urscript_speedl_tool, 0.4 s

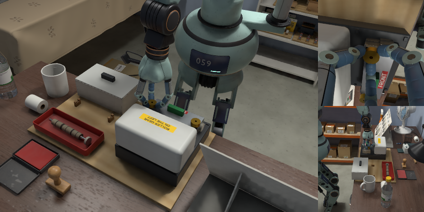R 6 528 630, -5 100 -8, 80 8 60, 21, tips 0 -18 147, 17 10 147, -16 9 146. Base. Camera 648, 3 65 76, 100 -5 0

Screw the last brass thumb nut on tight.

speedl(in_tool([0.001, 0.003, 0.001, 0.00, -0.01, 1.46]), a=5)
rq_move(244)
set_thumb([0.000, 0.000, 0.000])
set_index([0.000, 0.000, 0.000])
set_middle([0.000, -0.002, -0.003])
set_base([0.000, 0.000, 0.000])
